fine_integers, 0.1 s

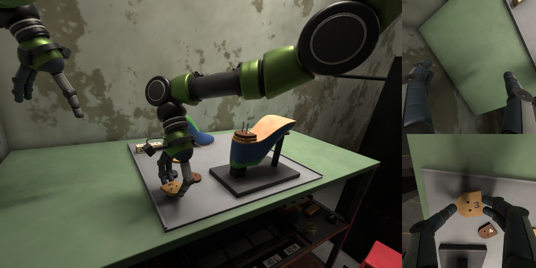R 450 5 49, 3 2 -100, 100 1 3, 46, tips 0 -31 145, 12 31 146, -12 33 147. L 691 224 227, 25 -2 -97, -72 -67 -18, 126, tips 0 75 145, 12 -74 147, -12 -74 147. Base. Camera 96 241 342, 71 -62 -33, -64 -77 9
45010,473,4898,22002,22311,559,4563,0,-3097,14478,1152,3065,14650,-1151,3287,14658,69102,22428,22654,-27698,12354,-3650,12610,0,7518,14543,1152,-7408,14653,-1151,-7408,14653,0,0,0

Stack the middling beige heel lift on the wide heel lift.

44059,-2022,8059,23660,19941,3069,3090,0,-2388,14344,1152,2669,14505,-1151,2375,14525,69028,22381,22699,-27690,12352,-3648,12610,0,7519,14542,1151,-7410,14652,-1152,-7410,14652,5,11,4
